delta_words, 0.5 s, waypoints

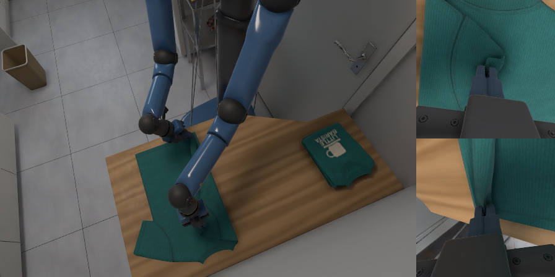R -123 958 474, 54 82 18, -76 57 -31, 4. L -65 958 115, 22 95 -23, -92 12 -37, 4. Base. Camera 987, -4 90 43, 100 4 0

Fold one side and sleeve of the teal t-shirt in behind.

R left 5 down 1 near 2 close 3 L left 10 up 1 near 4 close 4 B500500500
